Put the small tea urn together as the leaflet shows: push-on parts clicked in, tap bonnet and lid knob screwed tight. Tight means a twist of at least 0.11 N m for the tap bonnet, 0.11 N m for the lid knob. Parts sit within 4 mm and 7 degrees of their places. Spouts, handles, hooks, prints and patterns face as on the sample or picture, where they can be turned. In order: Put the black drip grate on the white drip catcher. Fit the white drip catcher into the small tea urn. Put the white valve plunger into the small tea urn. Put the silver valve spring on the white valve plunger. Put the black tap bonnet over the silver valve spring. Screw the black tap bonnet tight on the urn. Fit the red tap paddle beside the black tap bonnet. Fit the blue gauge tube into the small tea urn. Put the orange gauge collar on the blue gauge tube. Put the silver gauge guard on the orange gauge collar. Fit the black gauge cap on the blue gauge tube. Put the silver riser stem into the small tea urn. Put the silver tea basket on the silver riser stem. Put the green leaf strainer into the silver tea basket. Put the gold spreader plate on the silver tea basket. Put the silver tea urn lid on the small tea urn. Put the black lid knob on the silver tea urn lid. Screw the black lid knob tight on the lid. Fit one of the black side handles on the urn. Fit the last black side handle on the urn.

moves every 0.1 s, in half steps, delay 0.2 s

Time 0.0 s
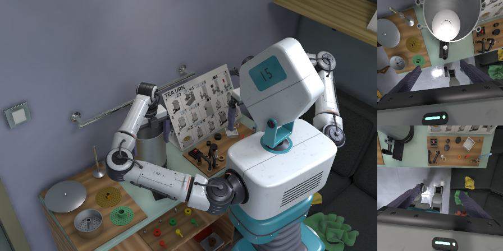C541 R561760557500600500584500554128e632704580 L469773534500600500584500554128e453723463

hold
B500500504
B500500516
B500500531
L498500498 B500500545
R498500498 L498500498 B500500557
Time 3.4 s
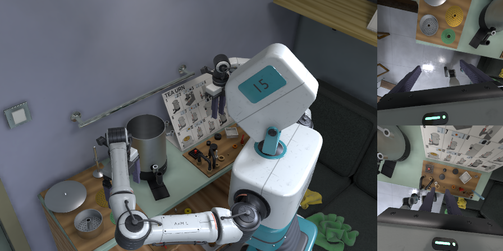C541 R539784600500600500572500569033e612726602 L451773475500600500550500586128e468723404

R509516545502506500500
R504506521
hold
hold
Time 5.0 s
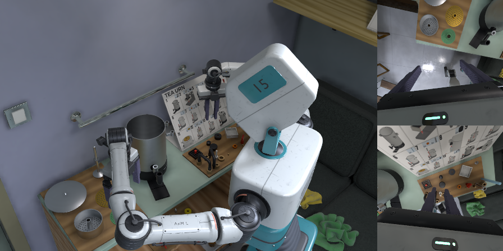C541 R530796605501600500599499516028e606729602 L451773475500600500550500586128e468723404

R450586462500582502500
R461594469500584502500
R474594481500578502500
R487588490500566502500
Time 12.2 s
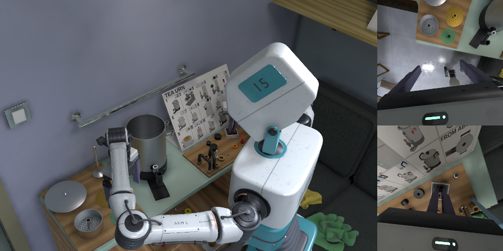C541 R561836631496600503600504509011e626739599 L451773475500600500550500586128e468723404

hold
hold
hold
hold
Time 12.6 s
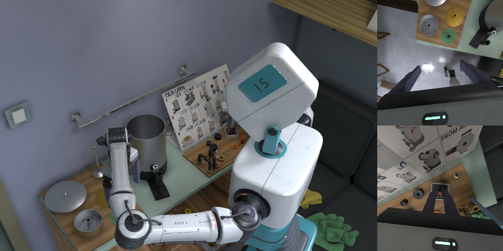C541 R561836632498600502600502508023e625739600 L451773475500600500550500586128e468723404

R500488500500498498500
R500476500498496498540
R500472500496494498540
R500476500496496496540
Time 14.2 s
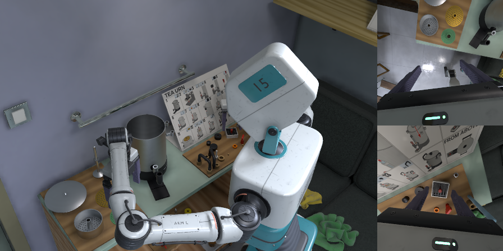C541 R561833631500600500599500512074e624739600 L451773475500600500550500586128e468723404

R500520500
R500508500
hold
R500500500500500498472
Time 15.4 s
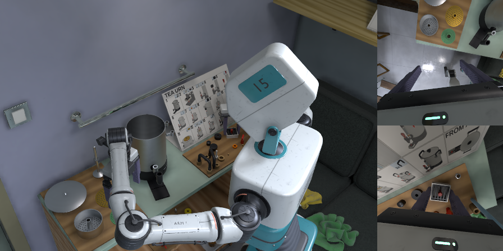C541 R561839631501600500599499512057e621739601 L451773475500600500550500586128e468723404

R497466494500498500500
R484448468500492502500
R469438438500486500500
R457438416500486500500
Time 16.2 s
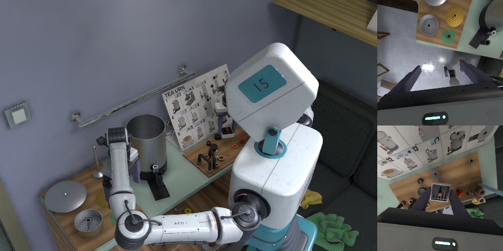C541 R551821611500600501597500523057e624737600 L451773475500600500550500586128e468723404

R446462397498490500500
R442462396498488500500
R439462398498488500500
R437462402500490500500e408472497
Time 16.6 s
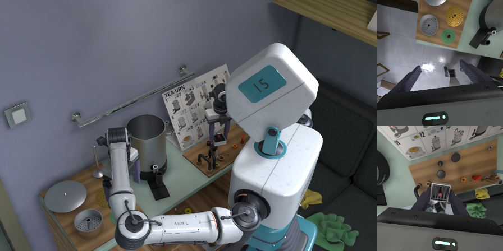C541 R539813588500600500595500530057e613733602 L451773475500600500550500586128e468723404

R433462403500492500500e400470490
R429462405e395474482
R426462409498498502500e398476474
R424462410e400474464
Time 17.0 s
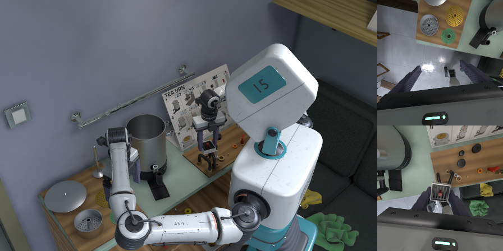C541 R525804567501600501593499537057e593728601 L451773475500600500550500586128e468723404

R422462412e399476454
R420466414e402480446
R417474416e407484439
R415494417
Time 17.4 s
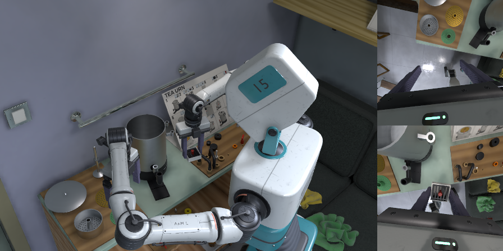C541 R508796547501600500593499537057e570722593 L451773475500600500550500586128e468723404

R419520420
R430558429
R444588445
R460608463
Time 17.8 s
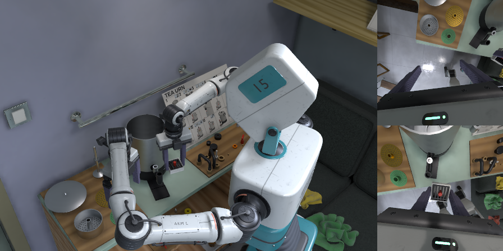C541 R490797529501600500593499537057e549722578 L451773475500600500550500586128e468723404

R475616477
R485618488
R493610495
R498582500
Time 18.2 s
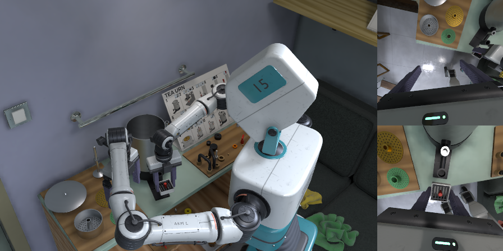C541 R482820521501600500593499537057e539734568 L451773475500600500550500586128e468723404

R500550500
R500524502
hold
hold
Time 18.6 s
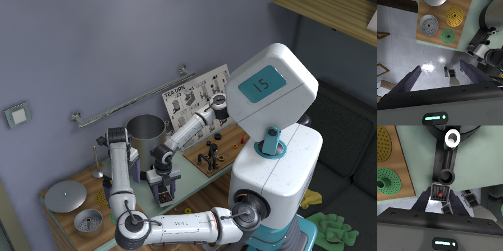C541 R481836520500600500593500537057e537744565 L451773475500600500550500586128e468723404

hold
hold
hold
hold
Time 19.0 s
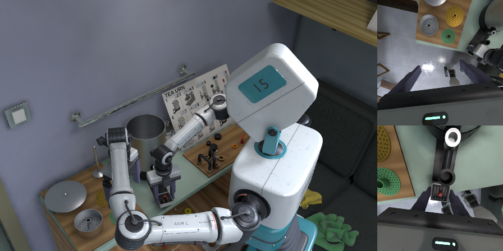C541 R481836520500600500593500537057e537745565 L451773475500600500550500586128e468723404

R494500515
R488500533
R482502550
R479504558
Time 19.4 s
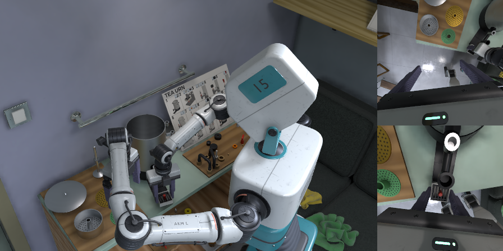C541 R480836523500600500593500538057e537745565 L451773475500600500550500586128e468723404

R480508548
R486510535
R492512517
R497510506
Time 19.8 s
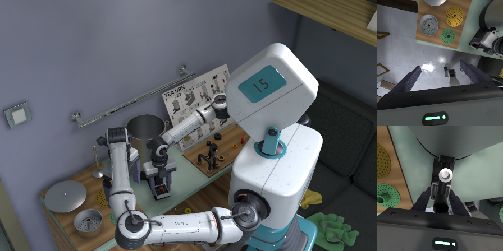C541 R476838533500600500593500537057e539746567 L451773475500600500550500586128e468723404

R500506502
R500504502
R500504502
R500506500
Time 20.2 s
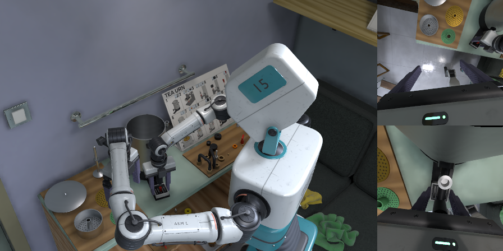C541 R476839535500600500593500537057e539747567 L451773475500600500550500586128e468723404

R500504498
hold
hold
R500502500500500500511
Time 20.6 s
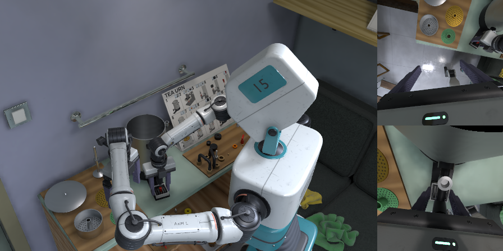C541 R476840535500600500593500537057e539748567 L451773475500600500550500586128e468723404

hold
hold
hold
R500500500
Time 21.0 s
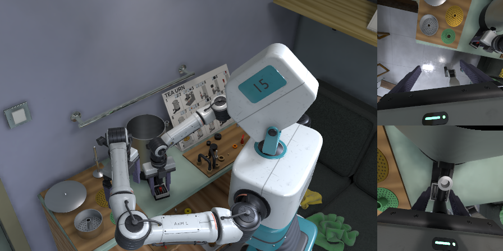C541 R476840535500600500593500538063e539748567 L451773475500600500550500586128e468723404

hold
hold
hold
R500482500
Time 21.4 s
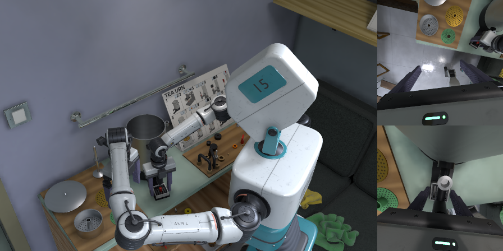C541 R476840535500600500593500538068e539748567 L451773475500600500550500586128e468723404

R500462500
R500438500e501462510
R500422500e503448510
R500412500
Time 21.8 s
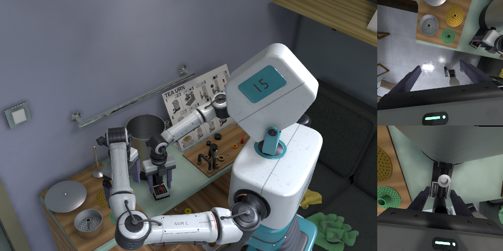C541 R476835535500600500593500537068e539746568 L451773475500600500550500586128e468723404

R500412500500502500500
R500422500500506498500
R508432503498514498500
R534444516500534500500
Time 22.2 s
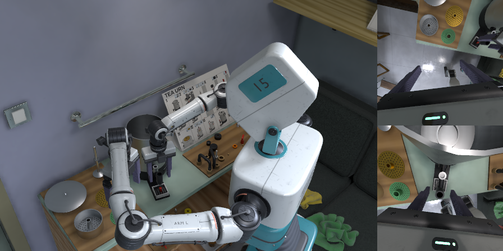C541 R476816535499600500593500536068e541735570 L451773475500600500550500586128e468723404

R567460532500552500500
R592480543500554500500
R607498551500548498460
R612508558500548498460
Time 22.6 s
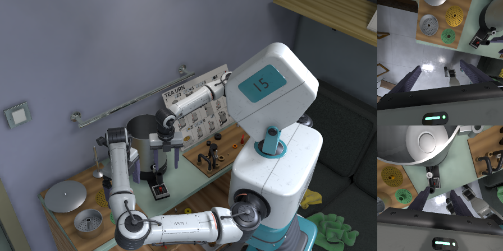C541 R486805540499600500600501509068e547727577 L451773475500600500550500586128e468723404

R609512563498552498460
R602512570498554498500e608498555
R597512580500554498500e613498546
R588512589500554498478
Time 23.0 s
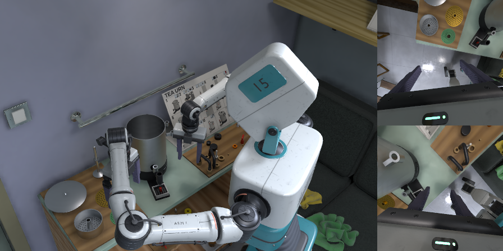C541 R509806553499600500596501471057e568725593 L451773475500600500550500586128e468723404

R582514594500554498500
R575524597500554498500
R567534595500554498500
R555554579500556498500
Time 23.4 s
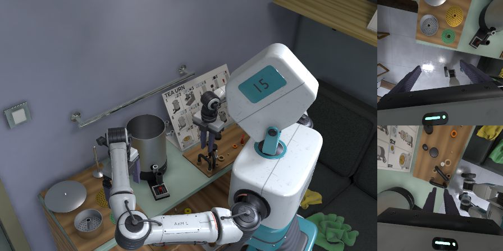C541 R528809572499600500576500435025e593727601 L451773475500600500550500586128e468723404

R538568557500556498500
R521562529502540498500e512514499
R507544509502520500500e496506500 Le500498500
R500520502502508500500
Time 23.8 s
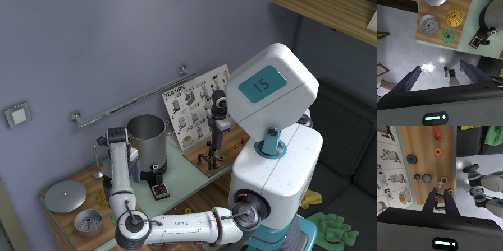C541 R539821587500600499543499410025e609733602 L451773475500600500550500586128e468723404

hold
hold
hold
hold
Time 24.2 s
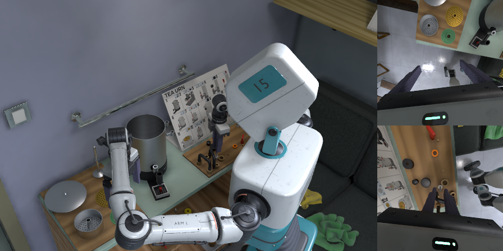C541 R539826588500600500538500407025e609734603 L451773475500600500550500586128e468723404

hold
hold
R500516500
R500532498
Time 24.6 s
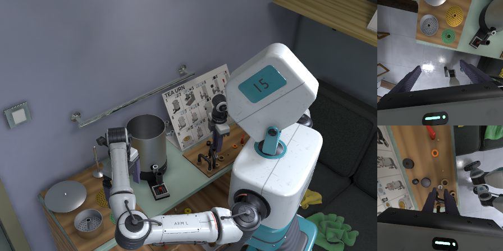C541 R539825588500600500538500408025e609734603 L451773475500600500550500586128e468723404

R502536498
R500530500498498502500
R500518500
R500504500500500500500
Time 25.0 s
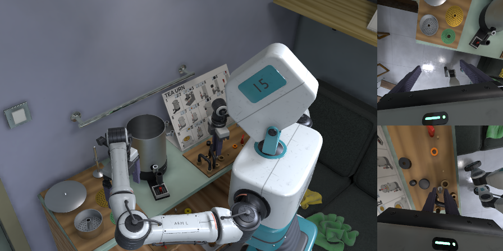C541 R539832588500600500538500408025e607736603 L451773475500600500550500586128e468723404

R500500500
R500500500500500500475
hold
hold
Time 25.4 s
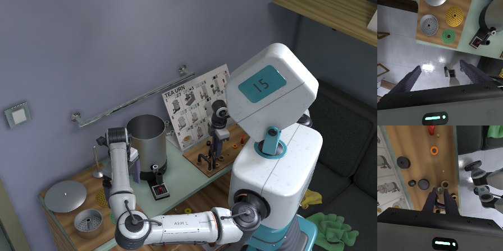C541 R539833588500600500539500408025e607736603 L451773475500600500550500586128e468723404

hold
hold
hold
hold
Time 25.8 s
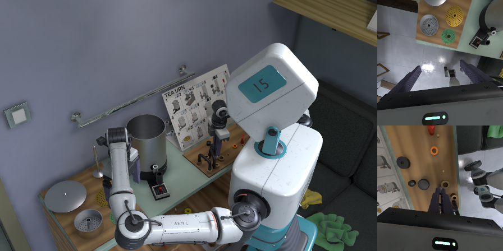C541 R539833588500600499539500408007e607736603 L451773475500600500550500586128e468723404

hold
R500484500
R500462500500498500500
R496430498500484500500
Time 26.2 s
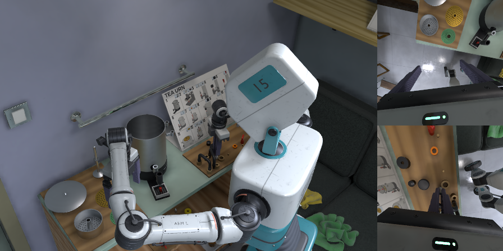C541 R539833588500600499539499408007e607736603 L451773475500600500550500586128e468723404

R489406495500466500500
R473394489500454500500e488464499
R454396478500446498500e462460500
R431414468500442498500e424458495
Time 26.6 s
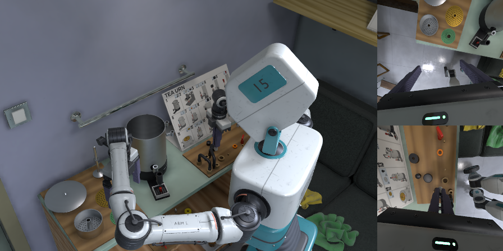C541 R538816587499600500554500416007e610733602 L451773475500600500550500586128e468723404

R410438459500442498500
R397462450500446500500
R392482443500450502500
R397490435500452502500
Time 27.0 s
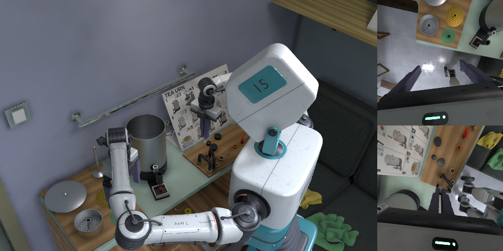C541 R521799579501600500584499446007e595724601 L451773475500600500550500586128e468723404

R402492428500454502500
R407490419500454502500
R416490412500454502500e408492443
R422492406500458502500
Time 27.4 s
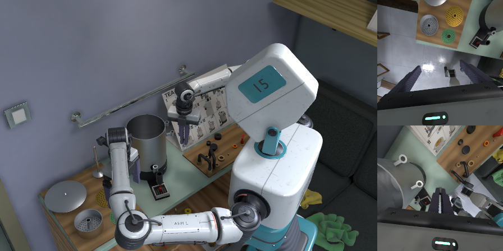C541 R499796564501600500598499480007e570722594 L451773475500600500550500586128e468723404

R427496403500460502500
R436510410500456502500
R445524423500454502500
R465532454500464502500
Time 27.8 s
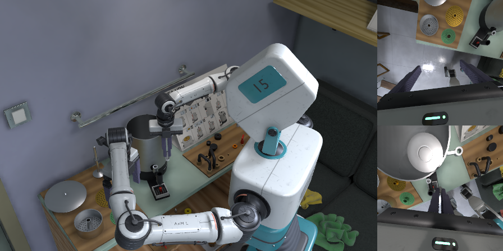C541 R482795543501600500599499513007e550722579 L451773475500600500550500586128e468723404

R486532480500476502500
R498518498500488502500
hold
R500500502
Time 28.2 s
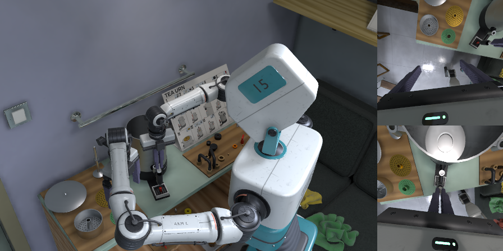C541 R476801535501600500593499537007e541726570 L451773475500600500550500586128e468723404

hold
hold
hold
hold
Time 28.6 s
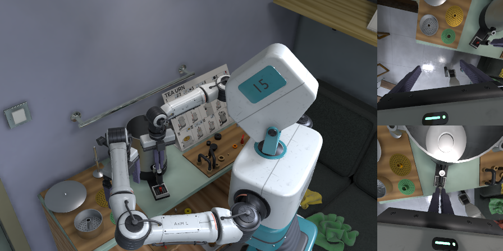C541 R476801535500600500593500537007e541726570 L451773475500600500550500586128e468723404

R500506500
R500510498
R498512498
R498512500
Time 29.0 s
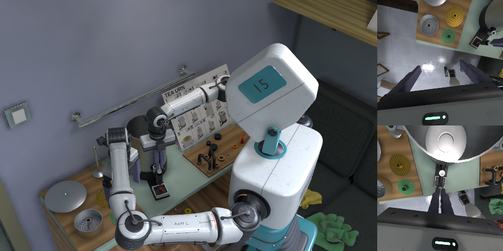C541 R476802535500600500593500537007e541727570 L451773475500600500550500586128e468723404

R500514500
R502514500
R500510500
hold
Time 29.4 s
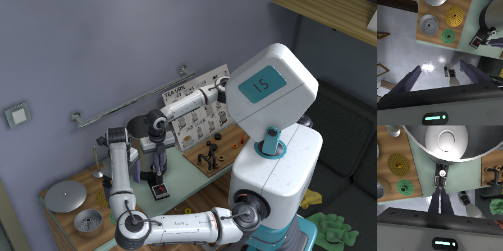C541 R476805535500600500593500537007e541728570 L451773475500600500550500586128e468723404

R500500500
hold
R500502500
R500512500
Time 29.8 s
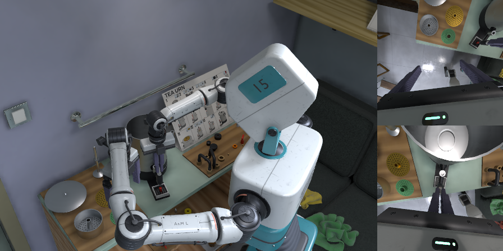C541 R476806535500600500593500537007e541729570 L451773475500600500550500586128e468723404

R500522500
R500524500
R500520500500500500511
R500512500
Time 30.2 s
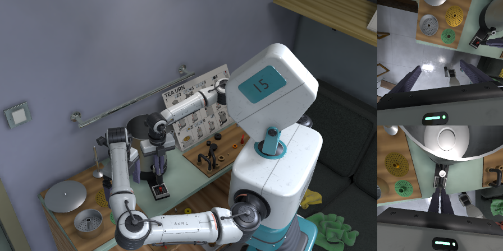C541 R476809535500600500593500537007e541730570 L451773475500600500550500586128e468723404

hold
hold
R500500500
hold
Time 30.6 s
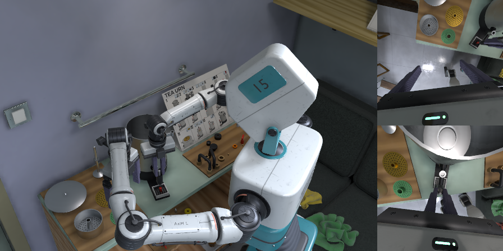C541 R476811535500600500593500537018e541732570 L451773475500600500550500586128e468723404

hold
R500484500
R500462500
R504432504
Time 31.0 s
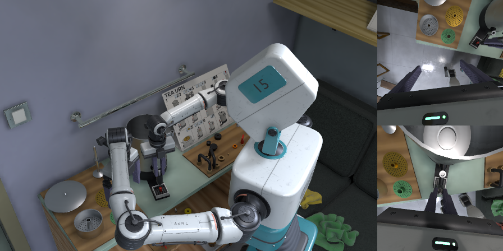C541 R476811535500600500593499537018e541732570 L451773475500600500550500586128e468723404

R511408509
R531402528500502500500e535442528
R553414545500504500500
R573444563
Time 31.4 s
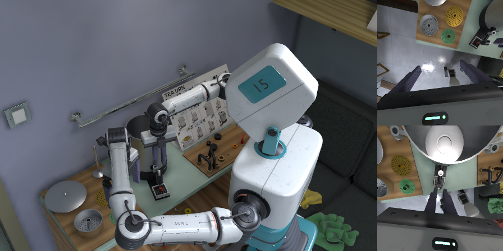C541 R477795536500600500593500537018e542725571 L451773475500600500550500586128e468723404

R586478575498502498500
R589506581498502498500
R589524581500502498514
R589536579500502498500
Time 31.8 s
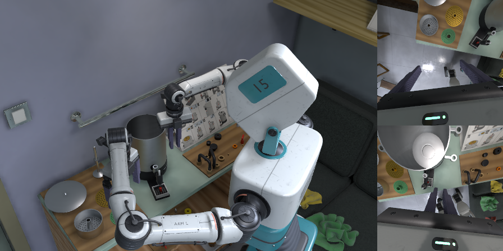C541 R494785551499600500594500535018e558717585 L451773475500600500550500586128e468723404

R587540579e599520546
R585540581500502498500
R581538582
R579540584500502498500
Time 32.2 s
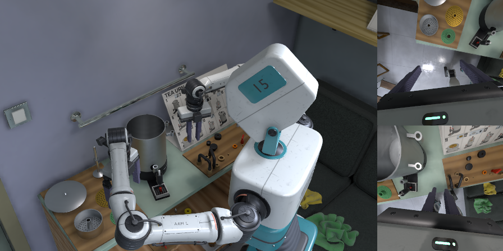C541 R513792568499600500594501534032e580722597 L451773475500600500550500586128e468723404

R576542588
R576542590500502498500
R572540591e581520499
R570538593502502500500
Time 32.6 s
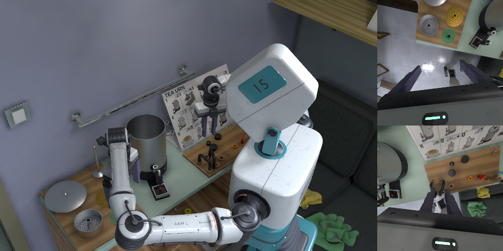C541 R530801587500600500595500533032e602728602 L451773475500600500550500586128e468723404

R567540595502502500500
R565540596
R561538598500502498500
R561540598
